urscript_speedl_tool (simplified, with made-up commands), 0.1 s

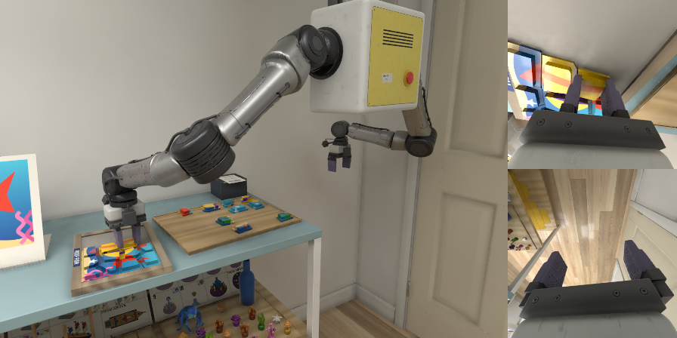R 382 347 1493, 0 100 0, 77 0 64, 94. L -354 391 855, 0 100 0, 80 0 59, 34. Base. Camera 1287, 0 23 97, 100 2 0

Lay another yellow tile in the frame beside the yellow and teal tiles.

right: speedl(in_tool([0.000, 0.000, 0.000, 0.00, 0.00, 0.00]), a=5)
right: rq_move(0)
left: speedl(in_tool([-0.014, -0.007, 0.014, 0.00, 0.00, 0.00]), a=5)
left: rq_move(174)
set_base([0.000, 0.000, 0.00])
